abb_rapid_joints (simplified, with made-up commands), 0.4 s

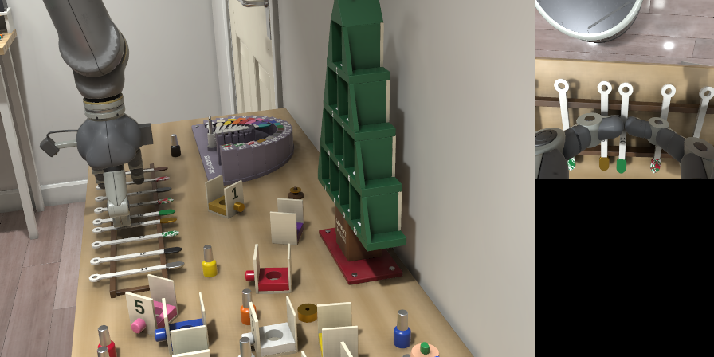R joints -4 42 -12 125 29 18 -101, 472 -54 19, 0 1 -100, 53 85 1, 1, tips 0 -14 158, 30 123 158, 0 10 160, -30 123 158. Torso joints 817. Camera -6 -944 513, 61 68 -41, 72 -69 -6
MoveAbsJ [-3.8,41.8,-12.5,125.4,29.0,18.4,-101.0], v10, fine, tool0;
g_MoveTo 0.9;
Set_thumb [0.0,-13.7,157.9];
Set_index [30.3,123.2,158.4];
Set_middle [0.0,10.5,160.3];
Set_ring [-30.3,123.1,158.4];
Set_torso [816.7];

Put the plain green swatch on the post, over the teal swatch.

MoveAbsJ [-5.8,38.9,-14.8,126.1,26.6,21.4,-100.0], v60, fine, tool0;
g_MoveTo 0.0;
Set_thumb [0.0,-13.2,157.2];
Set_index [30.3,119.6,161.5];
Set_middle [0.0,8.7,158.9];
Set_ring [-30.3,119.6,161.5];
